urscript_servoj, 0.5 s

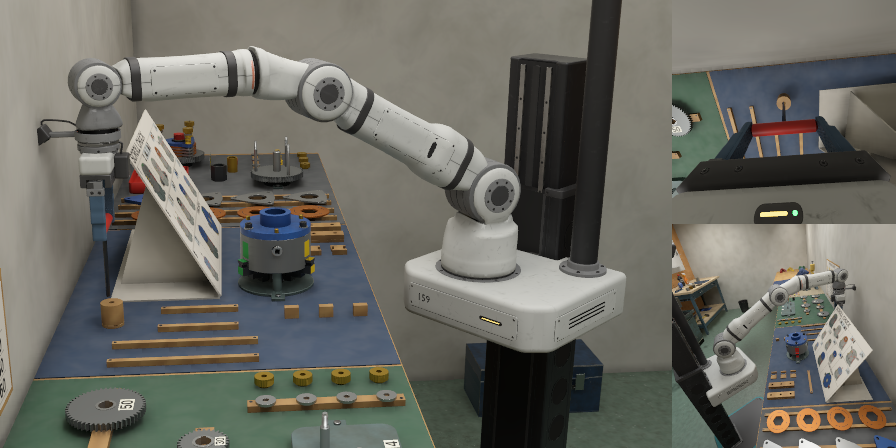R joints 20 53 38 0 89 19, 731 -247 173, 0 0 -100, -63 -78 0, 89. Torso joints 439. Base. Camera 1477 1013 611, -68 -67 -29, -71 71 1
servoj([0.3525, 0.9310, 0.6566, 0.0003, 1.5508, 0.3288])
rq_move(49)
set_torso([0.439])
set_base([0.000, 0.000, 0.0000])

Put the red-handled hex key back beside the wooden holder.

servoj([0.3451, 0.9096, 0.7190, -0.0080, 1.5127, 0.3367])
rq_move(72)
set_base([0.000, 0.000, 0.0001])
